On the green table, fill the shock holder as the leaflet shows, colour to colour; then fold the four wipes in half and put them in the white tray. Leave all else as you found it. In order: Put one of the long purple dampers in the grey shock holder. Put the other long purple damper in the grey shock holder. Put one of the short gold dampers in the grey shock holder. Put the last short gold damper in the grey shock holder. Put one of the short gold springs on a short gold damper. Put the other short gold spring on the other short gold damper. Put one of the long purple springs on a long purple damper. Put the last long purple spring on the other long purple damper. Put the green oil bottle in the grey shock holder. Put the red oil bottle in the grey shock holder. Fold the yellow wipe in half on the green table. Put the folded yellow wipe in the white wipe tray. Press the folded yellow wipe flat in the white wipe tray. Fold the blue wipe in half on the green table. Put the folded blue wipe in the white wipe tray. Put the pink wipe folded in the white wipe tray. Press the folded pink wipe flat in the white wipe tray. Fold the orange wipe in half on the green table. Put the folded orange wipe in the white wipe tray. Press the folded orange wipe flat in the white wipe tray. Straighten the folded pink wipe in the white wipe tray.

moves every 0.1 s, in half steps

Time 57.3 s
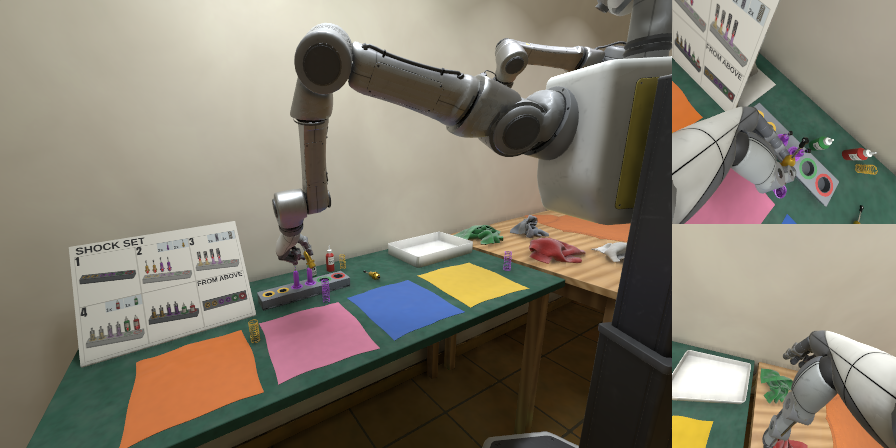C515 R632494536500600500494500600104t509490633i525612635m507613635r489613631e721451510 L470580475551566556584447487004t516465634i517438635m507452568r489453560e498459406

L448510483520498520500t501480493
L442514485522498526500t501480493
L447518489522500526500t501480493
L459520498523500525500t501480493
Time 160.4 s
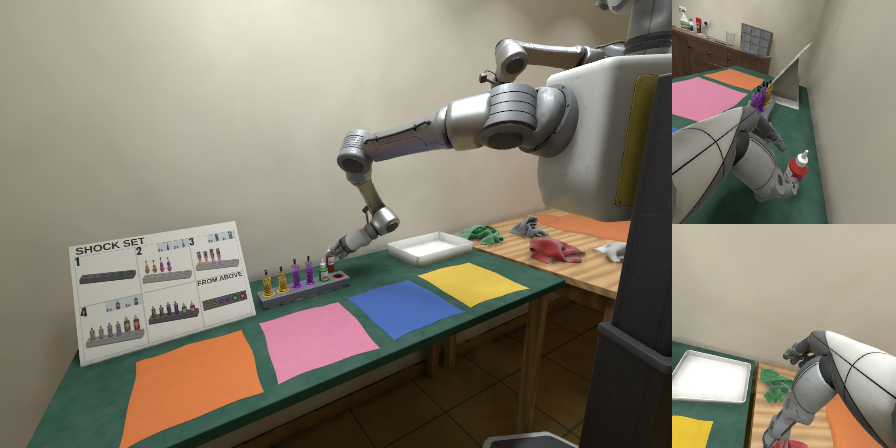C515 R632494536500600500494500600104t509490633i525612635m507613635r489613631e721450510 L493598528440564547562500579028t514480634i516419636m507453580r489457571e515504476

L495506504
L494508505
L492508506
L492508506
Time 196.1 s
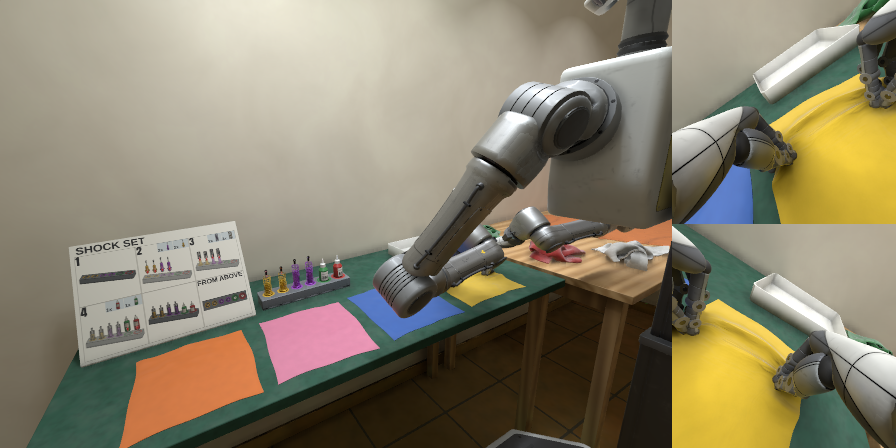C515 R628614502491600497461499592000t519552634i525559637m507567634r489556631e730564494 L588615485508600504539500408000t519446634i528443637m506435632r489445631e532571397

R500500500t503526487 L500494500t503475488
R500494503t503526487 L498488501t503475488
R496490505499498498500t503526487 L498484501500498500500t503475488
R496486505499496498500t503526488 L500482503t503475488
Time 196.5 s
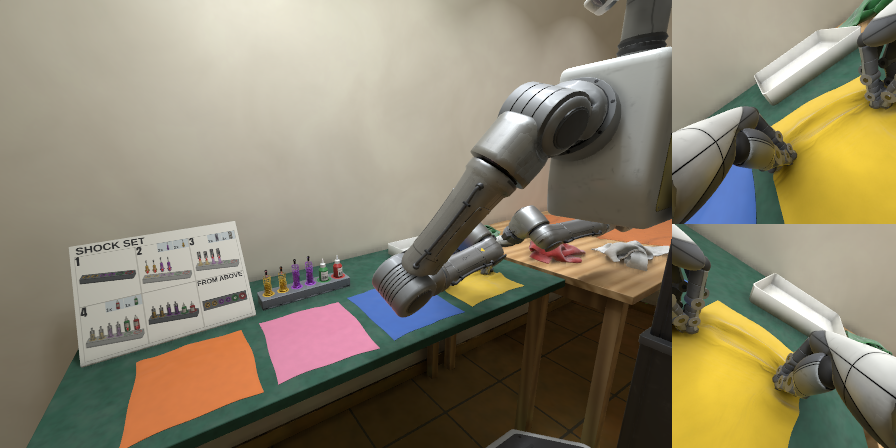C515 R627613503492600497460500592000t519553634i526559637m507564633r489556631e729564495 L588613485508600504540500408000t519446634i528443636m506435632r489445631e531570398

R498484507t503526488i495478491 L500482503500498500500t503475488
R499486506t503525488 L498484501t503475488
R498492501t503525488 L500490500501498502500t503475488
Rt503525488m500499499r500499500 L500496500t502478488i493518492
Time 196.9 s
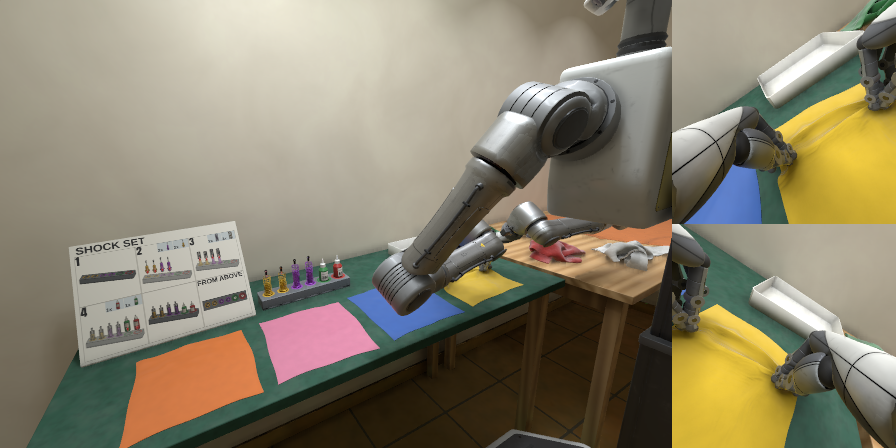C515 R627611504492600496459500591000t519554633i528558637m506563633r489556632e729563496 L587610486508600504541500409000t519446634i528443636m506435632r489445631e532570399

R500498500t503525488 Lt502479487
R500498500500498500500t503525488 Lt502480488i493516493m500500501
Rt503525488 Lt502490493i494508496m501498501
Rt502525488 Lt501497497i497502499m501496502
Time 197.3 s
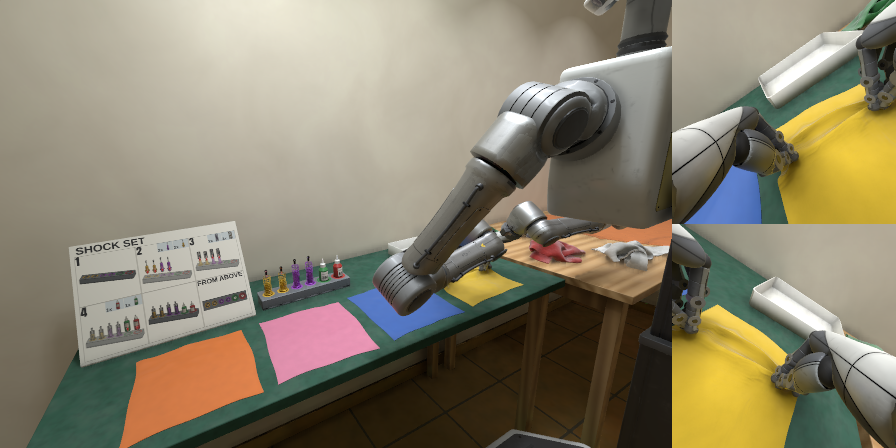C515 R627611504492600496458500591000t519555633i528559637m506563632r489555632e729562496 L587610486507600504542501409000t520444631i530446636m506435633r489445631e532570399

Rt502525488 Lt500502499i497500500m500498500
Rt503525488 Lt497517504i498483504m499509491r500504497
Rt503525488 Lt492542505i495461503m499521471r501517477
Rt503525488 Lt492550504i493451499m500520455r501518454
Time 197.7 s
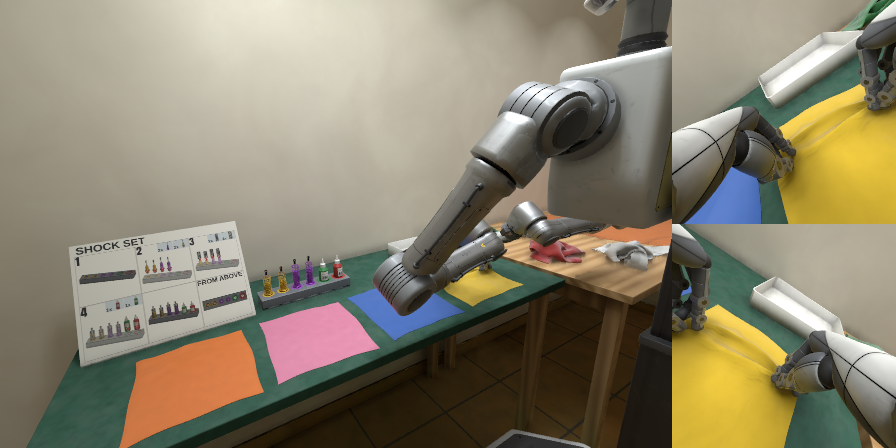C515 R627611504492600496458500591000t519555633i528559637m506563632r489555632e729562496 L587610486507600504542501409009t517461635i528428639m505444623r489451626e532570399

Rt502525488m500499500 Lt492546499i491461496m501510462r501508450
Rt502525488 Lt496530496i494478495m501500476r500496464
Rt502525488 Lt498517496i496490496m501499490
Rt503525488 Li497496499r500497495
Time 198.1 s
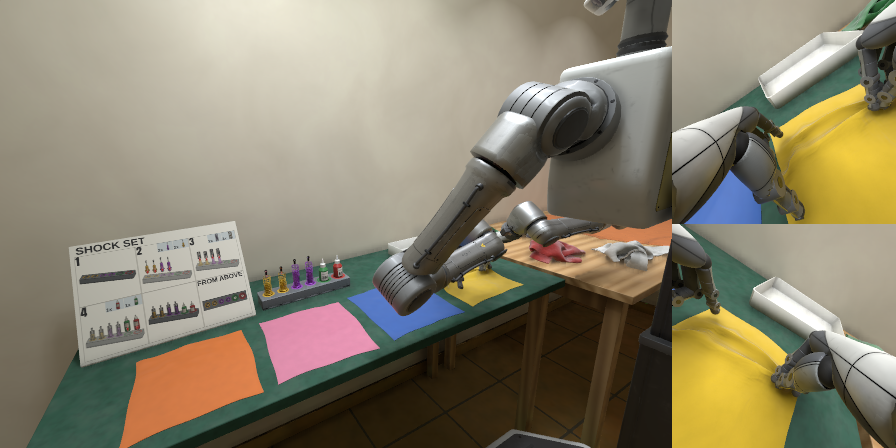C515 R627611504492600496458500591000t519555633i528559637m506563633r489555632e729562496 L587610486507600504542501409071t509508633i519389635m507453582r489458573e532570399

Rt502523488 Lt500503499m500500498r500498498
Rt502520490i494484494m500498499 Lr500499499
Rt498499499i497501500m499491490r500496497
Rt493467505i496528503m499485473r500483477 Lt500499501i499500500
